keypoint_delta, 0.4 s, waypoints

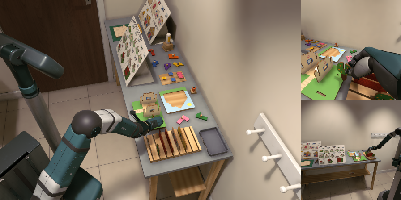R 37 1158 837, -6 80 59, 97 -9 22, 0, tips 16 39 124, 21 53 125, 3 52 124. Base. Camera 2072, 1 76 65, 100 -1 0

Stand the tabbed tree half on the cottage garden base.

R521530549499497505499496505t506532483i499478489m502490495 B500500500
